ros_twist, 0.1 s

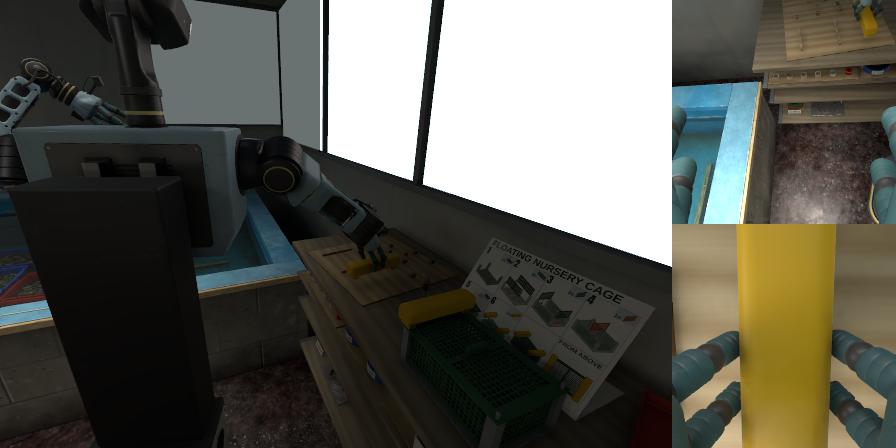R 493 -546 93, 12 -25 -96, -92 -40 -1, 46, tips 18 -30 130, 19 32 131, -19 31 131, -19 -30 131. L 493 275 588, 37 -71 -60, -93 -33 -17, 112, tips 19 66 131, 19 -66 131, -19 -66 131, -19 66 131. Base. Camera -558 -292 641, 94 -9 -34, -9 -100 2

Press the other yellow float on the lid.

right_twist: {linear: {x: -0.059, y: -0.043, z: 0.167}, angular: {x: 0.00, y: 0.00, z: 0.00}}
right_gripper: {position: 0.031}
right_thumb: {thumb_x: 0.000, thumb_y: 0.000, thumb_z: 0.000}
right_index: {index_x: 0.000, index_y: 0.000, index_z: 0.000}
right_middle: {middle_x: 0.000, middle_y: 0.000, middle_z: 0.000}
right_ring: {ring_x: 0.000, ring_y: 0.000, ring_z: 0.000}
left_twist: {linear: {x: 0.000, y: 0.000, z: 0.000}, angular: {x: 0.00, y: 0.00, z: 0.00}}
left_gripper: {position: 0.112}
left_thumb: {thumb_x: 0.000, thumb_y: 0.000, thumb_z: 0.000}
left_index: {index_x: 0.000, index_y: 0.000, index_z: 0.000}
left_middle: {middle_x: 0.000, middle_y: 0.000, middle_z: 0.000}
left_ring: {ring_x: 0.000, ring_y: 0.000, ring_z: 0.000}
cmd_vel: {linear: {x: 0.000, y: 0.000}, angular: {z: 0.00}}
